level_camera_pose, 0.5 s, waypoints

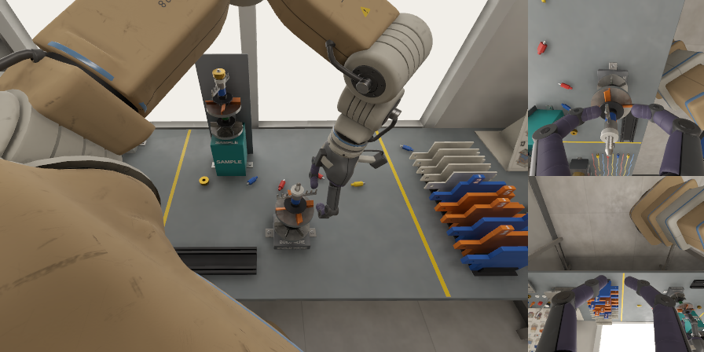R 447 297 -75, 1 97 25, -100 0 5, 24, tips 0 -21 146, 0 20 147. L 106 439 307, -17 98 -2, 8 0 -100, 39, tips 0 28 130, 0 -27 130. Base. Head 48 50. Camera 609, 0 77 64, 100 0 0
R612574231501597525400500505024t500500500i500500500 L526610327483598498508500400039t500500500i500500500 B500500500 E500500

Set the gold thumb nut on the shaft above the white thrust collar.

R612574231501597525400500505023t500499500 L526610325483599498508500400039i500499500
